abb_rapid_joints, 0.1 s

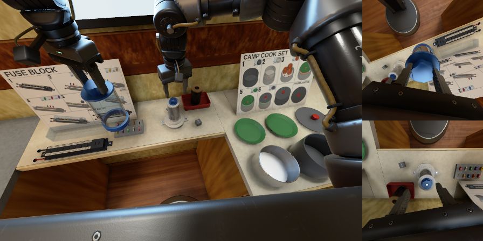R joints 114 -1 -111 84 -72 26 155, 540 -16 210, 2 -1 -100, -33 94 -1, 66. L joints 140 28 -116 117 -71 39 147, 443 212 338, 0 0 -100, 47 89 0, 51. Torso joints 788. Base. Head -5 54. Camera 123 -3 593, 58 -5 -81, -8 -100 0
T_ROB_R: MoveAbsJ [114.5,-0.6,-110.9,83.7,-71.7,25.6,155.0], vmax, fine, tool0;
T_ROB_R: g_MoveTo 65.6;
T_ROB_L: MoveAbsJ [140.0,28.4,-116.2,116.7,-70.6,38.5,147.0], vmax, fine, tool0;
T_ROB_L: g_MoveTo 50.5;
Set_torso [787.7];
Set_base [0.0,0.0,0.0];
Set_head [-4.6,54.3];

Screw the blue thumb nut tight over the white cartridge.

T_ROB_R: MoveAbsJ [119.7,6.6,-113.1,95.9,-66.6,23.2,136.4], vmax, fine, tool0;
T_ROB_L: MoveAbsJ [137.7,21.3,-115.0,109.4,-70.0,39.7,149.3], vmax, fine, tool0;
T_ROB_L: g_MoveTo 39.0;
